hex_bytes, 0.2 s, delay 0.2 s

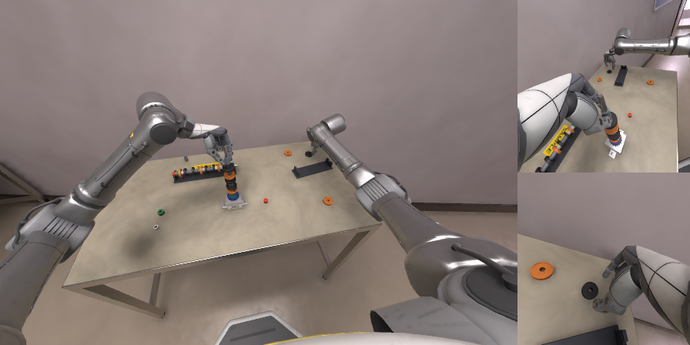R 282 595 753, -9 100 2, 18 0 98, 32, tips 13 18 134, 16 84 135, 7 47 80, -11 44 71. L -105 395 441, 32 92 -21, -55 -1 -84, 3, tips 16 -37 133, 17 -64 135, 7 -49 68, -11 -47 60. Base. Camera 1403, 0 72 70, 100 0 0

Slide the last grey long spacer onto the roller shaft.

800800800800800800B1A8008008008008008008008008008008008007F37FE80B800800800F287FD80D8047FB7F4803800800800800800800800800800
